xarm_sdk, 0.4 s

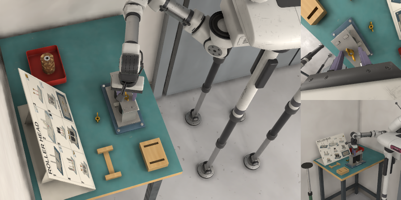R 636 169 140, 0 -1 -100, 97 -25 0, 44. Camera 848 1025 1701, -17 -46 -87, -98 18 9
arm.set_servo_cartesian([635.6, 168.9, 139.5, -179.9, 0.4, 75.5])
arm.set_gripper_position(343)

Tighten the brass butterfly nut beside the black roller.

arm.set_servo_cartesian([662.0, 187.5, 141.6, -179.8, 0.4, 79.2])
